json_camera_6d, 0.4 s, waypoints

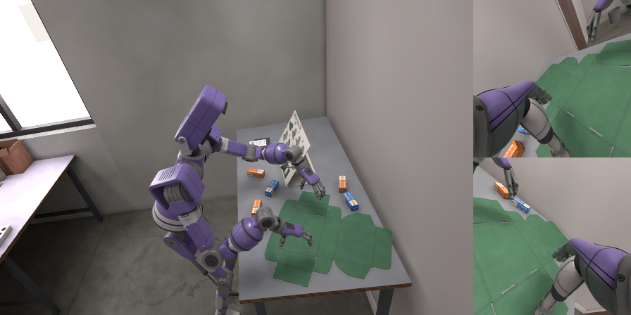R 253 366 1333, 19 81 56, 98 -19 -6, 96, tips 15 -12 123, 21 106 124, 4 106 125, -13 107 122. L 375 176 1559, 20 80 57, -64 -34 69, 96, tips 15 12 123, 21 -106 124, 4 -106 125, -13 -107 122. Base. Camera 1226, -17 -80 -58
{"right": {"position": [0.253, 0.366, 1.333], "rotation": [-0.055, -0.562, 0.825, 0.980, -0.189, -0.063], "gripper": 0.096, "thumb": [0.015, -0.012, 0.123], "index": [0.021, 0.106, 0.124], "middle": [0.004, 0.106, 0.125], "ring": [-0.013, 0.107, 0.122]}, "left": {"position": [0.375, 0.176, 1.559], "rotation": [-0.739, 0.503, -0.447, -0.644, -0.336, 0.687], "gripper": 0.096, "thumb": [0.015, 0.012, 0.123], "index": [0.021, -0.106, 0.124], "middle": [0.004, -0.106, 0.125], "ring": [-0.013, -0.107, 0.122]}, "base": [0.000, 0.000, 0.000]}

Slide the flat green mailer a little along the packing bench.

{"right": {"position": [0.261, 0.406, 1.362], "rotation": [-0.047, -0.563, 0.825, 0.980, -0.184, -0.070], "gripper": 0.096, "thumb": [0.015, -0.012, 0.123], "index": [0.021, 0.106, 0.124], "middle": [0.004, 0.106, 0.125], "ring": [-0.013, 0.107, 0.122]}, "left": {"position": [0.383, 0.216, 1.587], "rotation": [-0.739, 0.503, -0.447, -0.644, -0.336, 0.687], "gripper": 0.096, "thumb": [0.015, 0.012, 0.123], "index": [0.021, -0.106, 0.124], "middle": [0.004, -0.106, 0.125], "ring": [-0.013, -0.107, 0.122]}, "base": [0.000, 0.000, 0.000]}
